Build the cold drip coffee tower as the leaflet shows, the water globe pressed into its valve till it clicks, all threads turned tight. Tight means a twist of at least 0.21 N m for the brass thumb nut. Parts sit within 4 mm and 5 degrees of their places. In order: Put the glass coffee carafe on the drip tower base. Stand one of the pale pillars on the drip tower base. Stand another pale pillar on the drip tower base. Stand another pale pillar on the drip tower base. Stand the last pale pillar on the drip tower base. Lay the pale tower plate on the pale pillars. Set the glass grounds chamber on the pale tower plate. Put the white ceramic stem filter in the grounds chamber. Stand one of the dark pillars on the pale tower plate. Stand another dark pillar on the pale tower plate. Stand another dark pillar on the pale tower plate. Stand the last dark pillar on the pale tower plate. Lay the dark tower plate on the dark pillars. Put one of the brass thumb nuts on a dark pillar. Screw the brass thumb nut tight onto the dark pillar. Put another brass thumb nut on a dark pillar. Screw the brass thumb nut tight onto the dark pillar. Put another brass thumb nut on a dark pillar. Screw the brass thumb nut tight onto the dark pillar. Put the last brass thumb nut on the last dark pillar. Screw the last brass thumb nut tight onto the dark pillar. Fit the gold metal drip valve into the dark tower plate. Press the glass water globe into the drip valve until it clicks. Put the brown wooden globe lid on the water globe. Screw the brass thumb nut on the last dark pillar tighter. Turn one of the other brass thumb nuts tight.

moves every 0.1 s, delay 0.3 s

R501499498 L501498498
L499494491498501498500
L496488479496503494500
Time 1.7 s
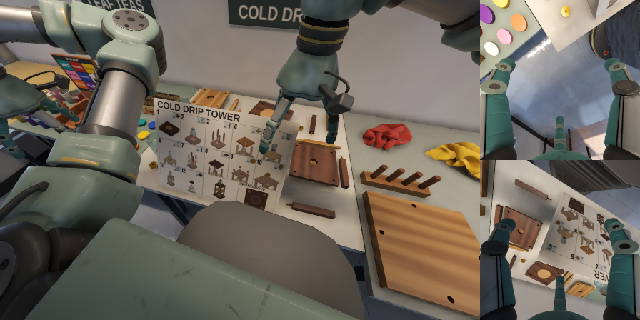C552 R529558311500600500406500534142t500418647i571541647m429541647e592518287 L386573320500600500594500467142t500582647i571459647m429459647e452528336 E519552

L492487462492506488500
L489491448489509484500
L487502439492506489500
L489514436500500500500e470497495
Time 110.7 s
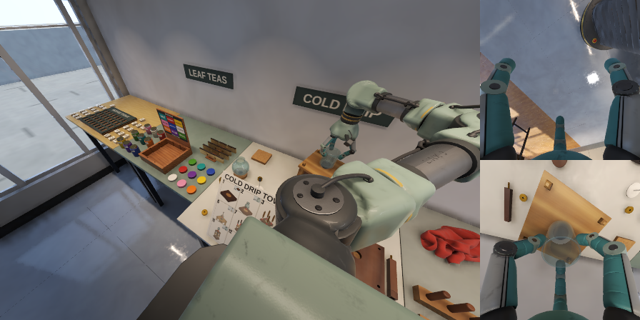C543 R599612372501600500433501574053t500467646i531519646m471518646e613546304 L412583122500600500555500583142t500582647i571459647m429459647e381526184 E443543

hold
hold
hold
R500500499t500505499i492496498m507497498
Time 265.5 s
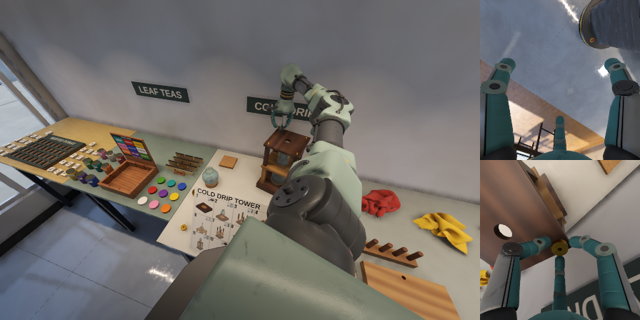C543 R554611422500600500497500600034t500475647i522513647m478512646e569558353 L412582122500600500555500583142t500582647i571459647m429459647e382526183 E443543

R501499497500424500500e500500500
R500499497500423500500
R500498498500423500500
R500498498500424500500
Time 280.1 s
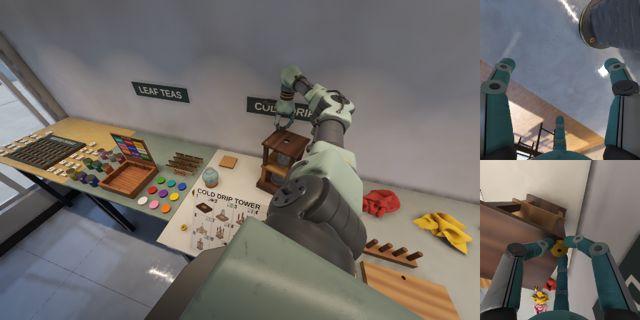C543 R554612422500600500571500570021t500481646i518505646m487514646e569558353 L412583122500600500555500583142t500582647i571459647m429459647e381526183 E443543

Ri480496490m509482491
hold
R500499498500502500500m509481491
R500499498500513500500
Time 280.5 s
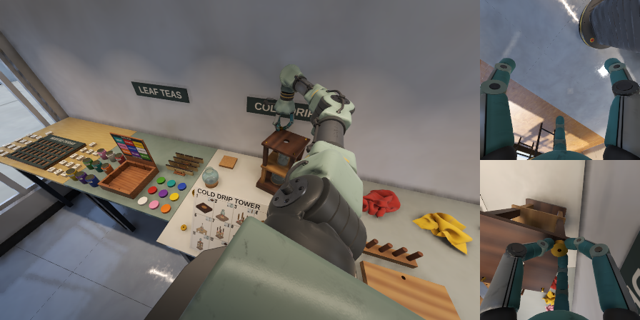C543 R554612422500600500577500564020t500481646i515508646m488513646e569558353 L412583122500600500555500583142t500582647i571459647m429459647e381526183 E443543

R501499498500523500500m508480492
R501499497500522500500
hold
Ri481496491m507479492
hold
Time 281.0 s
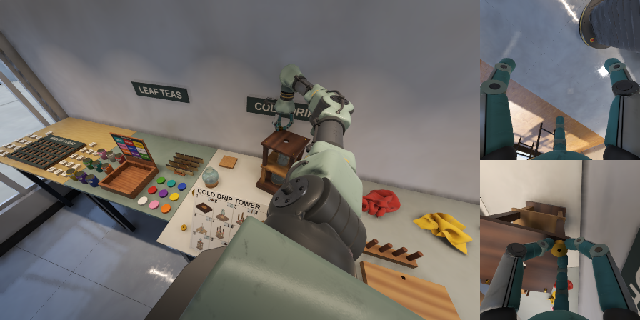C543 R554612422500600500583500556020t500481646i515509646m487513645e569558353 L412583122500600500555500583142t500582647i571459647m429459647e381526183 E443543

R500499498
hold
hold
Ri481497491
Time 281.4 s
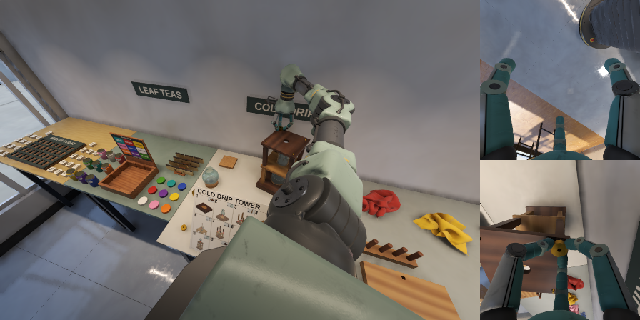C543 R554612422500600500589500546020t500481646i515509646m487513645e569558353 L412583122500600500555500583142t500582647i571459647m429459647e381526183 E443543

Rt501514493
R500499497501508500500
R500499497501519500500
R501498497500524500500
hold
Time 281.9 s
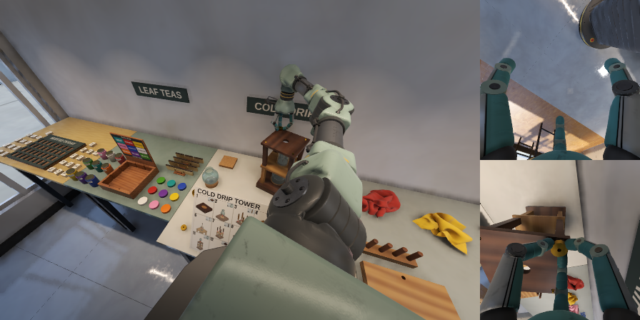C543 R554612422500600500589500546020t500481646i514509646m487512645e569558353 L412583122500600500555500583142t500582647i571459647m429459647e381526183 E443543

R500499498500510500500
hold
hold
hold
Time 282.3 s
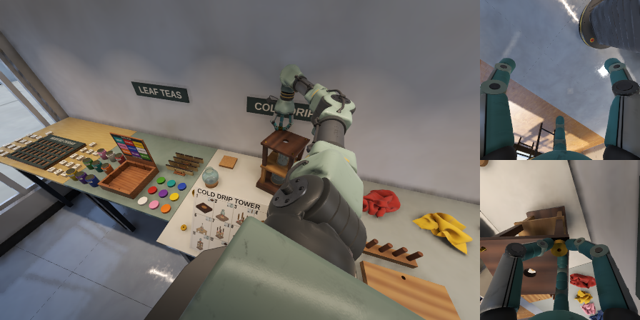C543 R554612422500600500596500529021t500480646i514510646m487512645e570557353 L412583122500600500555500583142t500582647i571459647m429459647e381526183 E443543

R500498497500500500500t501511495i486496494m508487494
Rt500504498i495499498m502495498
R500498498500499500500t500499500i501500500m499500500
R501498498500495500500t500498500i501501500m497500500
R501498498500477500500t500497500i502502499m496501500
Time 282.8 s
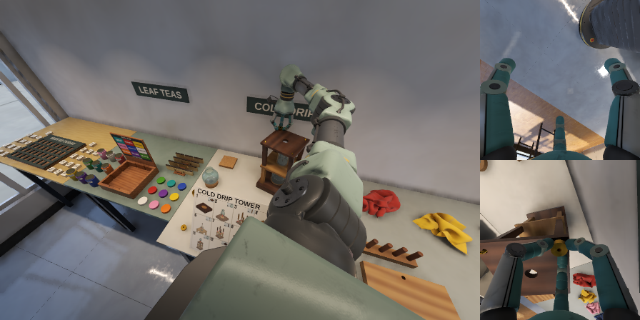C543 R554612422500600500596500526021t500480646i514510646m488513645e570558353 L412583122500600500555500583142t500582647i571459647m429459647e381526183 E443543

R501498498500456500500t500496500i502502499m496501500
R500498498500440500500t500497500
R500498498500432500500t500499500i503502500m497500500
R501498498500430500500i503501500m496499500
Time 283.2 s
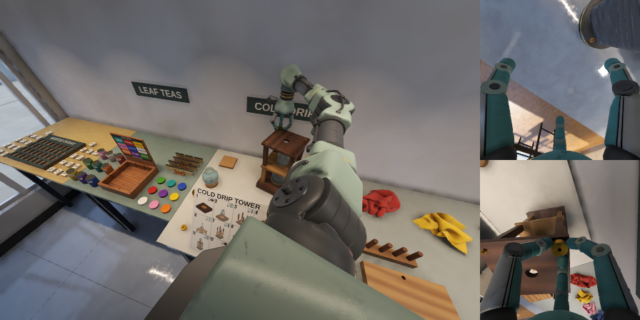C543 R554611422500600500594500534026t500478646i517511647m486514646e569558353 L412583122500600500555500583142t500582647i571459647m429459647e381526183 E443543

R501499498500432500500t500503501i498498501m500495501
R501499498500451500500t500504501i498497501
R500499497500472500500
Rt500505500i496497500m504497500
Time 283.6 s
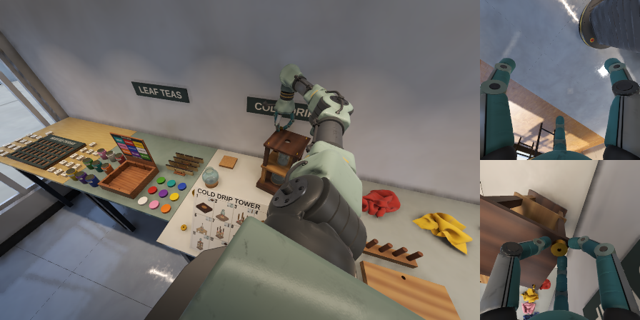C543 R554611422500600500550500587032t500475646i520513646m482515646e569558353 L412583122500600500555500583142t500582647i571459647m429459647e381526183 E443543

Rt500506500i495497500m504497500
R501498498t500501500i499499500m501499500
Rt500506497i493495496m507496496
Rt500511494i486491492m514492492
